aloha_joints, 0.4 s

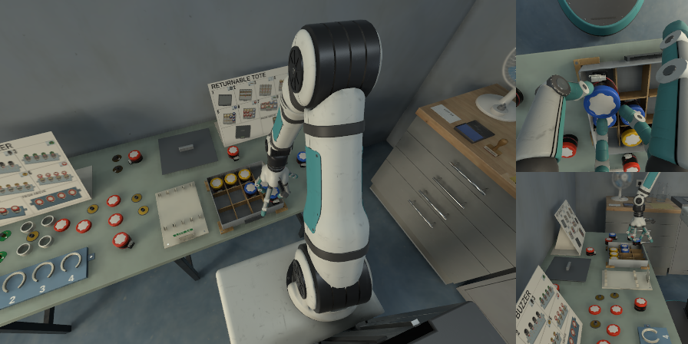R joints 8 28 130 4 24 -45, 435 -46 899, -4 4 -100, 84 54 -1, 51, tips 0 -33 147, 106 -35 135, 20 27 147, -20 27 147, -108 -35 134. Torso joints 752. Base. Camera 10 163 1687, 55 -19 -82, -33 -95 0
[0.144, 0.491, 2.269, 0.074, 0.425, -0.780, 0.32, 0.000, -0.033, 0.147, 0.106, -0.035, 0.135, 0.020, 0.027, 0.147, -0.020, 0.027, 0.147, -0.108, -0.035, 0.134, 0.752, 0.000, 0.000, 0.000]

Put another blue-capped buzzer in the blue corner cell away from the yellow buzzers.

[0.150, 0.568, 2.245, 0.104, 0.373, -0.826, 0.23, 0.000, -0.030, 0.146, 0.105, -0.035, 0.135, 0.019, 0.026, 0.146, -0.018, 0.025, 0.146, -0.108, -0.035, 0.134, 0.752, 0.000, 0.000, 0.000]
